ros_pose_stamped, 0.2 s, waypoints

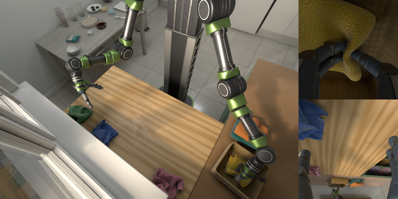R 600 -237 1013, -14 38 -91, -93 -36 0, 126, tips 0 -76 146, 12 74 147, -12 74 147. L 493 702 843, 6 -1 -100, 99 -14 6, 6, tips 0 12 143, 12 -10 145, -12 -12 145. Base. Camera 820 407 1833, -40 -35 -85, -57 82 -7
right_pose: {position: {x: 0.5998, y: -0.2373, z: 1.0126}, orientation: {x: -0.806, y: 0.554, z: 0.170, w: 0.118}}
right_gripper: {position: 0.1261}
right_thumb: {thumb_x: 0.0000, thumb_y: -0.0755, thumb_z: 0.1458}
right_index: {index_x: 0.0115, index_y: 0.0741, index_z: 0.1469}
right_middle: {middle_x: -0.0115, middle_y: 0.0741, middle_z: 0.1466}
left_pose: {position: {x: 0.4935, y: 0.7017, z: 0.8426}, orientation: {x: 0.754, y: 0.656, z: 0.021, w: 0.024}}
left_gripper: {position: 0.0058}
left_thumb: {thumb_x: 0.0000, thumb_y: 0.0118, thumb_z: 0.1435}
left_index: {index_x: 0.0115, index_y: -0.0105, index_z: 0.1447}
left_middle: {middle_x: -0.0115, middle_y: -0.0119, middle_z: 0.1453}
base: {forward: 0.0000, left: 0.0000, turn_left: 0.000}

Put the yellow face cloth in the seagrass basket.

right_pose: {position: {x: 0.5995, y: -0.2366, z: 1.0123}, orientation: {x: -0.806, y: 0.554, z: 0.170, w: 0.118}}
right_thumb: {thumb_x: 0.0000, thumb_y: -0.0745, thumb_z: 0.1457}
right_index: {index_x: 0.0115, index_y: 0.0740, index_z: 0.1470}
right_middle: {middle_x: -0.0115, middle_y: 0.0743, middle_z: 0.1467}
left_pose: {position: {x: 0.4956, y: 0.7013, z: 0.8415}, orientation: {x: 0.753, y: 0.656, z: 0.024, w: 0.028}}
left_gripper: {position: 0.0000}
left_thumb: {thumb_x: 0.0000, thumb_y: -0.0028, thumb_z: 0.1365}
left_index: {index_x: 0.0115, index_y: -0.0003, index_z: 0.1407}
left_middle: {middle_x: -0.0115, middle_y: -0.0003, middle_z: 0.1404}
base: {forward: 0.0001, left: 0.0005, turn_left: 0.000}
